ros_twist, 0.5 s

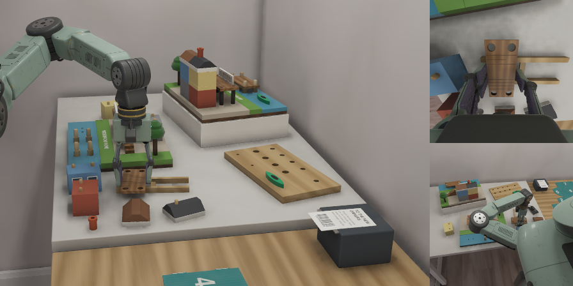R 564 -2 32, 0 0 -100, 99 -15 0, 55. Base. Camera 438 -1396 645, 21 91 -36, 98 -22 2

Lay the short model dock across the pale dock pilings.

twist: {linear: {x: -0.013, y: 0.028, z: 0.058}, angular: {x: 0.00, y: 0.00, z: 0.02}}
gripper: {position: 0.045}
cmd_vel: {linear: {x: 0.000, y: 0.000}, angular: {z: 0.000}}
